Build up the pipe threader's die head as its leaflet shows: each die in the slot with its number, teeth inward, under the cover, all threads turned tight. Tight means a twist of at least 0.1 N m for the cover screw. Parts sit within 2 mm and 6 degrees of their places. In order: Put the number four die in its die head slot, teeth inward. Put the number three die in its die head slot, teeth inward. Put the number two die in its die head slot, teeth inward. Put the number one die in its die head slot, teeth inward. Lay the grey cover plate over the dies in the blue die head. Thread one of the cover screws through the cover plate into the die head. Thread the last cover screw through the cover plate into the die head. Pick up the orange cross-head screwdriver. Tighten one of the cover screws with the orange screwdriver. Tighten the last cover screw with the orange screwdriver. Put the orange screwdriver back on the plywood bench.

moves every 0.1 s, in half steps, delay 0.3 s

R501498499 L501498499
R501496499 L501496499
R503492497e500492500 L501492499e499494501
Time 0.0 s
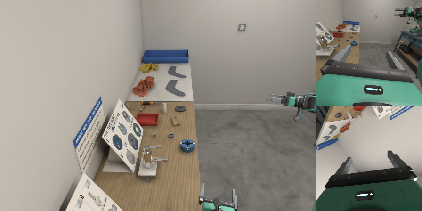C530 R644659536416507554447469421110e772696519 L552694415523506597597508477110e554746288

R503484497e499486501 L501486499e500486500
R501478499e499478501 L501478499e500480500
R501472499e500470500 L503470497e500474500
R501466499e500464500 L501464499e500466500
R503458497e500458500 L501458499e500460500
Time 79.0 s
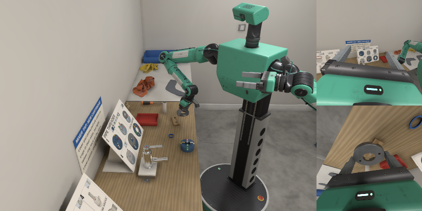C530 R535735620474594522437501422092e509655687 L577599470412507546547507588110e701651441

R514452395500446500500e456496378
R516448400500446500500e462484387
R517446410499448501500e468472397
R519448422499452501500e473466412
R518450436499456499500e482462431
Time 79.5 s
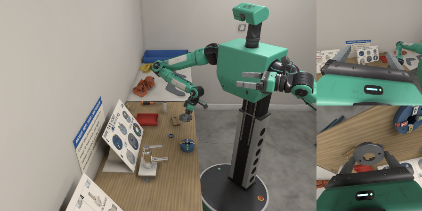C530 R537726590467594508479501402092e496661656 L577599470412507546547507588110e701651441

R516454446499460499500e487460442
R514460456500466500500e487464452
R513468467499474501500e491470463
R509474476499480501500
R508482488500488500500
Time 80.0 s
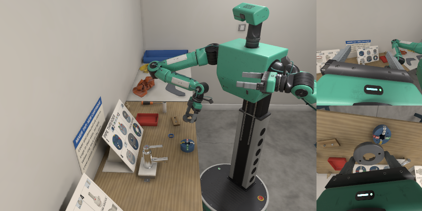C530 R541713569467594493522500403092e490652634 L578599470412506546547507588110e701651441

R504490496500494500500
hold
hold
hold
hold
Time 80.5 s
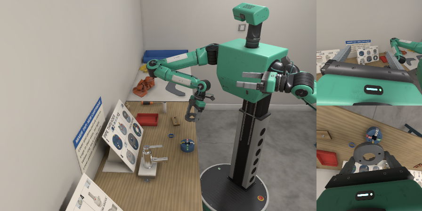C530 R543708563469594488538501407092e489648627 L578599470412506546547507588110e701651441

hold
R501496504
R500496506
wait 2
R501500501
R501522501
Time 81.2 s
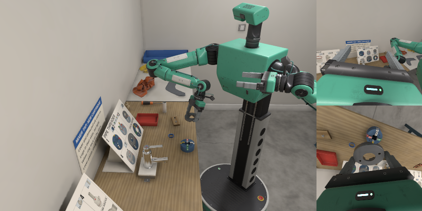C530 R543708564468594488538501407092e489647628 L578599470412506546547507588110e701651441

R503548503
R503574503
R503590503499500499500
R501594504
R501588504
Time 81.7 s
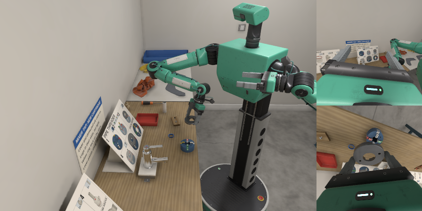C530 R543715563468594488538501407092e489651628 L578599470412506546547507588110e701651441

R503570503
R503554503
R501532501
R501516501
R501506501
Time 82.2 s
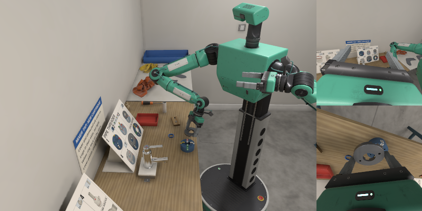C530 R543738564469594488538500407092e493663630 L578599470412506546547507588110e701651441

hold
hold
R503498503
hold
hold
R500496503
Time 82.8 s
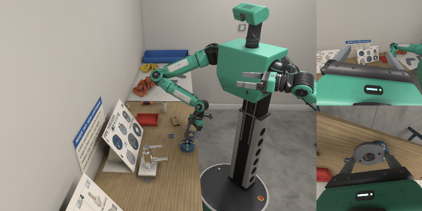C530 R543743563469594487538500408092e494666630 L578599470412506546547507588110e701651441

hold
R499496499
R488498484e497490484
R479502468
R473504457501500501500
R472504456
R479508468
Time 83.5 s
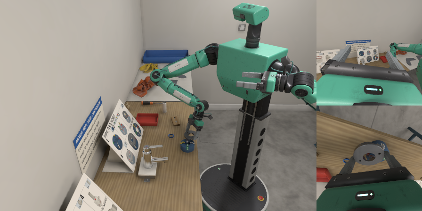C530 R542743562469594487538500407092e494665629 L578599470412506546547508588110e701651441

R487510482
R496506496
hold
hold
hold
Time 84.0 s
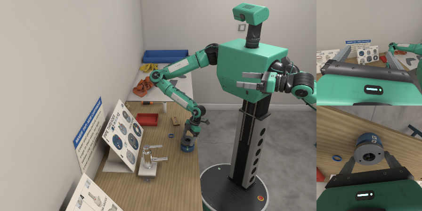C530 R536746552468594488538501407092e494665624 L578599470412506546547507588110e701651441

R500498503
R500500503
R501504501
R501504501
R501504501
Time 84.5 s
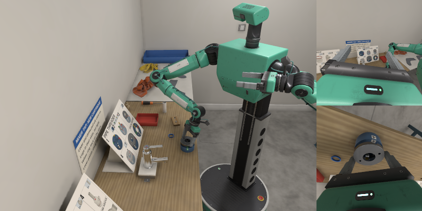C530 R536747552468594488538501408092e494665624 L578599470412506546547507588110e701651441

R501504504
R501504504
hold
R501498501
hold
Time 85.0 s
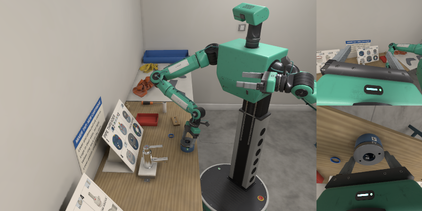C530 R536749552468594488538501408092e494666623 L578599470412506546547507588110e701651441

hold
R500500503500500500513
hold
R500500503
hold
R500482506
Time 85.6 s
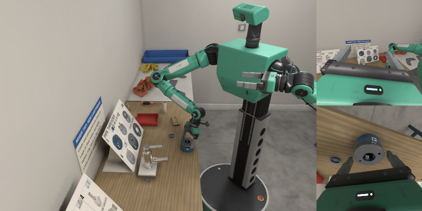C530 R536749552468594488538501407105e494666623 L578599470412506546547507588110e701651441

R501452513500498497500
R495440539496492490480
R488450580491484484500
R480470611491480487460
R475484626497480497473
R474494630505480506473
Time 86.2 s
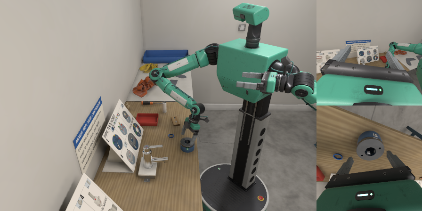C530 R535741555472595487540499409104e492661629 L578599469412506546547507588110e701651441

R472500629512480511500e531450622
R472500629518480508497
R475500629523480501500
R479504630523482487500e570454622
R484510627523482469500e579454617
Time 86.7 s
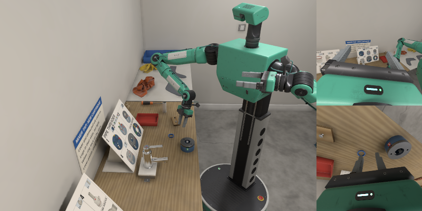C530 R529737587476596482557499418037e497647668 L578599470412506546547508588110e701651441

R488522604518486466500
R492536563510490475500
R497540530504494486500
R499528508
R503514503
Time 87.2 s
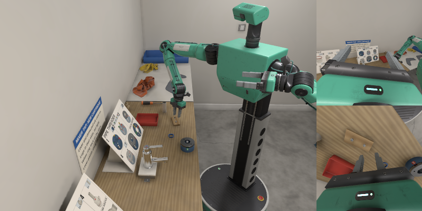C530 R524740620494600498570503429034e514635698 L578599471412506546547508588110e701651441

R503506503
R503502503
hold
hold
R500500500
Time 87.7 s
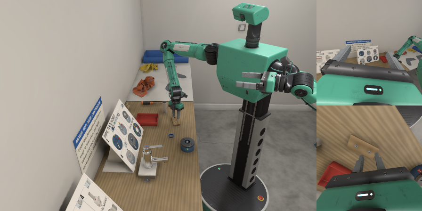C530 R523746624500600500572500430034e514635698 L577599470412506546547507588110e701651441

hold
hold
hold
hold
hold
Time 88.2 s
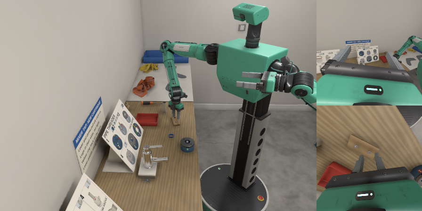C530 R523747624500600500572500430034e514636697 L578599470412506546547507588110e701651441

R503498500
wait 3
R501518499501500499490
R500536500e486522481
R500538500e486522481
R501530501
R501516499
R501508501
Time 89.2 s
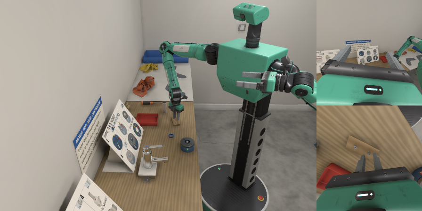C530 R523751623501600500572500430024e512638695 L578599470412506546547508588110e701651441

hold
hold
hold
R501498501500500500476
hold
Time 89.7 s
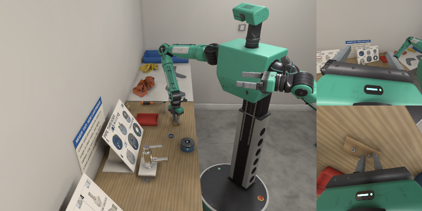C530 R523755623501600500572500430024e510640693 L578599470412506546547508588110e701651441

hold
hold
R500480500500498503500
R500446500500494506500
R499416487497488518500
R499396466495480537500
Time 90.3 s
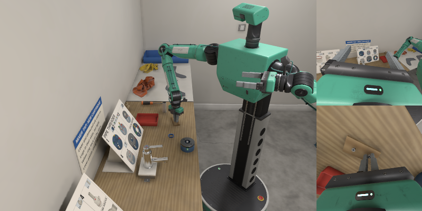C530 R523755623501600500572500430010e510640693 L578599470412506546547507588110e701651441

R501406432492472542500
R506440396490466531500
R512474372490464516500e421538386
R517492365493464507500e419536369
R522498365497462497500e429530362
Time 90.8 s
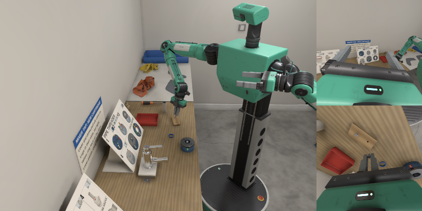C530 R523735616479598495580514441010e513636697 L578599471412506546547508588110e701651441

R526500370504464489500
R527502377514466480500
R527506383526470472500
R524516404526476472500
R517532434518484481500
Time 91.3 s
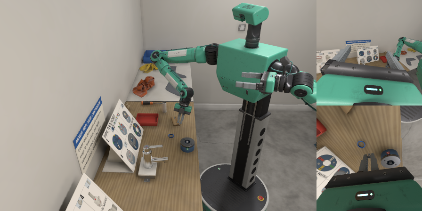C530 R527732581479597485594515470010e494645664 L577599470412507546547507588110e701651441

R509538468508492491500
R505528493
R501514504
hold
R500502503
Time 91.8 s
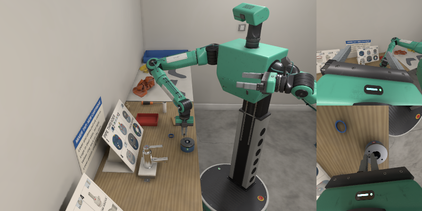C530 R532738558500600501599500490010e489647632 L578600469412506546547507588110e701651441

hold
hold
R500500503
hold
hold
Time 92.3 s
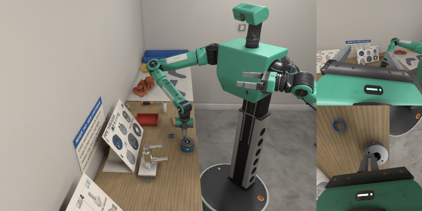C530 R532740558500600500599500490010e489649632 L578599470412506546547507588110e701651441

hold
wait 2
R501502501
R500508503
R501510504
R501510504
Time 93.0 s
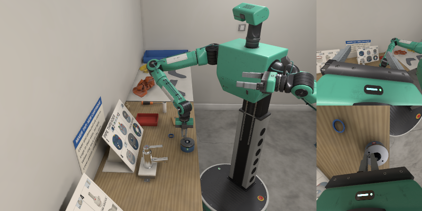C530 R532740558500600500599500490010e489649632 L578599470412506546547507588110e701651441

R501508504
R501508504
R500508503
R500508503
R500508503
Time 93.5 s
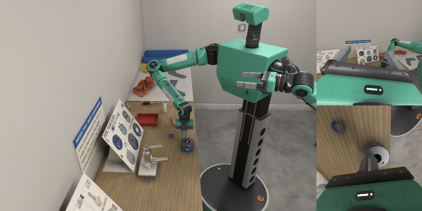C530 R532743559500600500599500490010e489650632 L578599470412506546547507588110e701651441

R501508501
R501508501
R501506501
R500504503
R500502503
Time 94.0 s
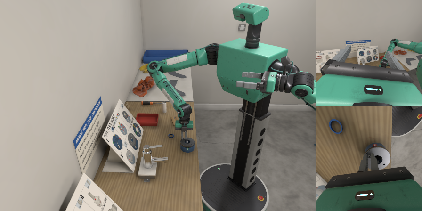C530 R532746559500600500599500490010e490651632 L578599470412506546547507588110e701651441

hold
R500498503
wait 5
R500500503501548501500
R500500503501596501500
R500500503500618500500
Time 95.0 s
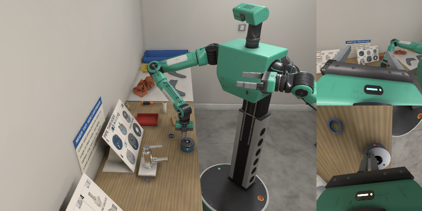C530 R532746559500600500599500490010e490652632 L578599470412506546547507588110e701651441

R501500501500618500500
R501500501500618500500
R501500501500618500500
R501500501500618500500e513530515
R501500501500618500500
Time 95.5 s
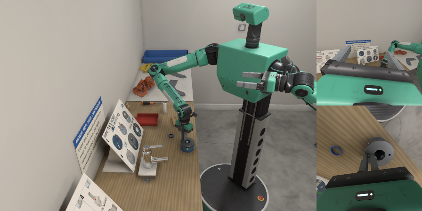C530 R532746559500600501564500423010e492659636 L578599470412506546547507588110e701651441

R501500501501618499500
R501500501501618499500
R501500501500618500500
R500500500500616500500e516530512
R500500500500618500500
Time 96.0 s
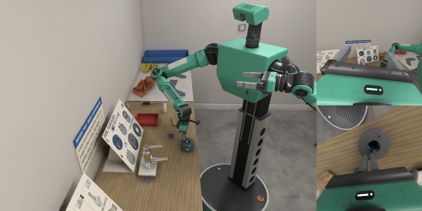C530 R532746559500600500462500407010e496668641 L578599470412506546547507588110e701651441

R500500500500620500500
R500500500500618500500
R500500500500618500500e522532510
R500498500500616500500
R500498500500618500500
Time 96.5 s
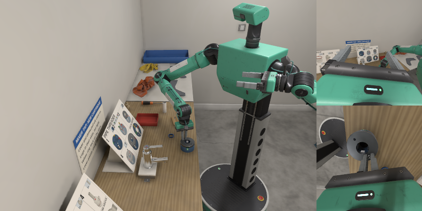C530 R532746559500600500400500490010e501676645 L578599470412506546547507588110e701651441

R500498500500618500500
R500498500500618500500e528534507
R500498500500618500500
R499498499500618500500
R499498499499618501500
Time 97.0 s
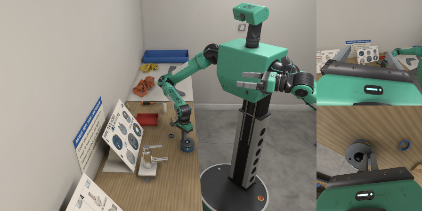C530 R532746559500600500445500584010e508686649 L578599470412506546547507588110e701651441

R500498500499610501500e532536503
R500498500499570501500
R500498500500526500500
hold
hold
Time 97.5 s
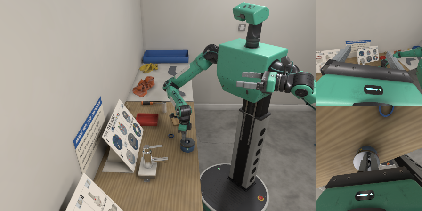C530 R532746559500600500547500588010e517696651 L578599470412506546547508588110e701651441

R501500501499450501510
R501500501499400501508
R501500501500378500500
R503500503499378499500e459454490
R501500504499378499500
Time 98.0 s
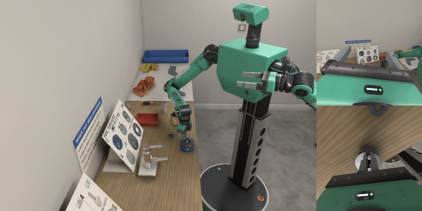C530 R532746559500600500546500589013e517696650 L578599470412506546547508588110e701651441

R501498504500378500500
R503498503500380500500
R500498503500378500500
R500498503500378500500e471460485
R500498503500378500500
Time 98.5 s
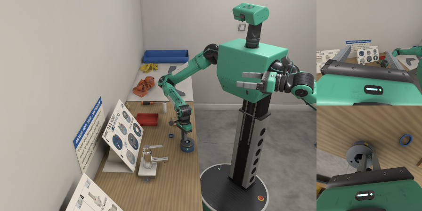C530 R532747559500600500440500580018e507685648 L578599470412506546547507588110e701651441

R501498501499378499500
R501500501499380499500
R500498503500380500500e477464480
R501498501499378501500
R501498501497378500500
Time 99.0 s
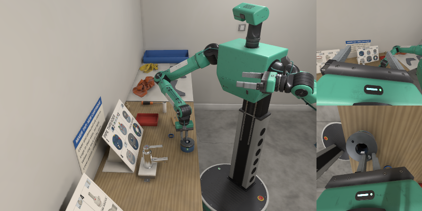C530 R532747559501600500402501480018e500676645 L578599470412506546547507588110e701651441

R501498501500378500500
R500498503500378500500e482462476
R500498503500378500500
R500498503499378499500
R501498501499378499500
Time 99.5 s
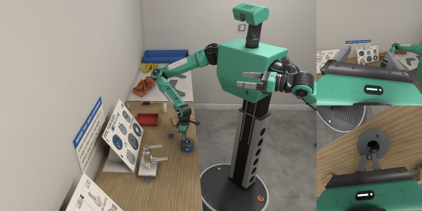C530 R532747559500600501475501403018e495667640 L578599470412506546547507588110e701651441

R501498501499378501500
R501498501499378501500e487462474
R501498501499378499500
R500498503500396500482
R500500503500478500500
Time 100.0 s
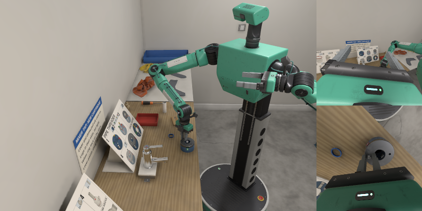C530 R532747559499600501576501435018e491658635 L578599470412506546547507588110e701651441

R500498503500566500500
R501498501500614500500
R501498501500624500500
R501498501500622500500e512534519
R501498501500622500500
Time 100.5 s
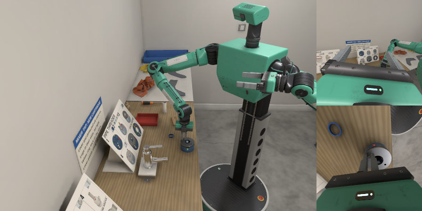C530 R532747559499600501596501473010e490654632 L578599470412506546547507588110e701651441

R501498501500624500500
R501498501500622500500
R501498501500622500500e515530516
R501498501500620500500
R501498501500620500500
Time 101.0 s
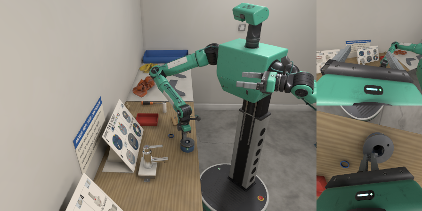C530 R532747559500600501516501401010e494663638 L578599470412506546547507588110e701651441

R501498501501622499500
R503498503501620499500
R503498503500620500500e518530514
R503498503500622500500
R503498503501622499500
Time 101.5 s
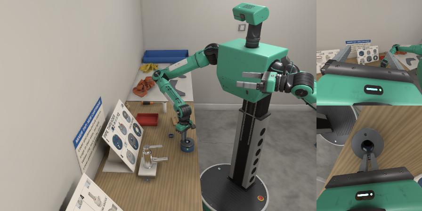C530 R532747559500600500418501443010e498673643 L578599470412506546547507588110e701651441

R503498503501622499500
R503498503500620500500e525532510
R503498503500622500500
R503498503500622500500
R503498503500622500500
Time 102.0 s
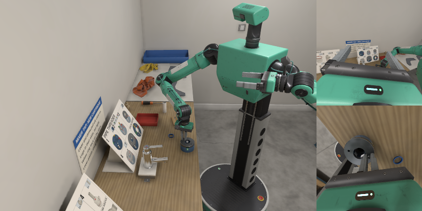C530 R532747559500600500412500548010e505682647 L578599470412506546547507588110e701651441

R501498501499622499500e532538506
R501498501499622499500
R501498501499612499500
R501498501500572500500
hold
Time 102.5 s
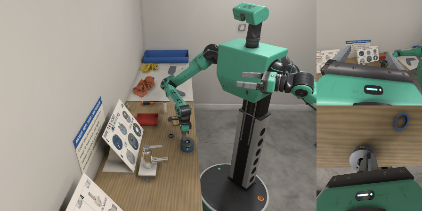C530 R532747559499600500506500600010e513692650 L578599470412506546547507588110e701651441

R501498501500504500500
hold
hold
R501498501499450499510e476476494
R503496503500400500508
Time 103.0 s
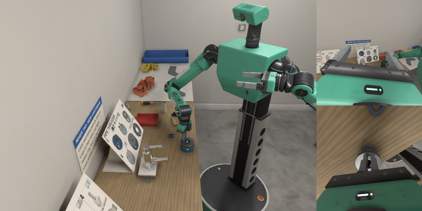C530 R532747559499600500557501582010e518697651 L578599470412506546547507588110e701651441

R503496503500380500500
R501498501500378500500
R500500503500378500500e462458488
R500500503500378500500
R500498503499380499500
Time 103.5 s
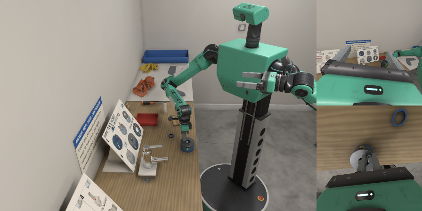C530 R532747559500600500492500600018e512691650 L578599470412506546547507588110e701651441

R500498503499378499500
R501498501500378500500e473462484
R501498501500380500500
R501498501500380500500
R501498501497380500500
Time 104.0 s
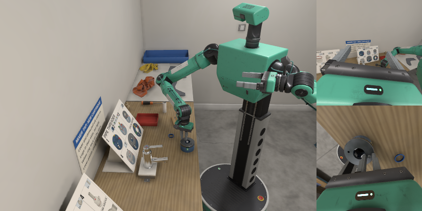C530 R532747559501600500406501535018e504681647 L578599470412506546547507588110e701651441

R501498501497378500500e477462480
R500498503500376500500
R500498503500378500500
R501498501500378500500
R501498501499380501500
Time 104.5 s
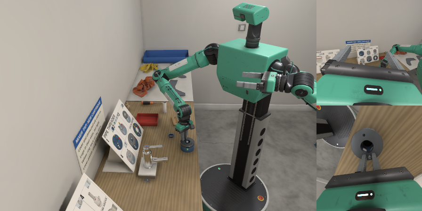C530 R532747559500600500427500432018e498672643 L578599470412506546547507588110e701651441

R500498503499378501500
R501498504499380499500e484462479
R500498503499378499500
R499498501500378500500
R501500501500378500500
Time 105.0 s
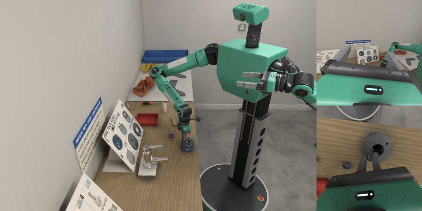C530 R532747559499600501530501404018e494663638 L578599470412506546547507588110e701651441

R501498501500378500500
R500498503497396500482e490464477
R500498503499478499500
R501498501500566500500
R501498501500612500500
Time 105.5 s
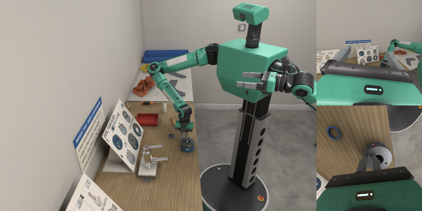C530 R532747559499600501599501484018e490654632 L578599470412506546547507588110e701651441

R503498503500622500500
R503498503500624500500
R503498503500622500500
R503498503501620499500
R503498503501622499500e513530515
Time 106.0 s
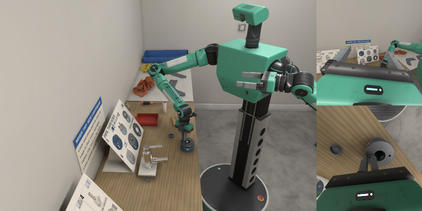C530 R532747559500600500566500425010e491657635 L578599470412506546547507588110e701651441

R503498503500622500500
R503498503500622500500
R503498503501622499500
R503498503501622499500
R503498503501622499500
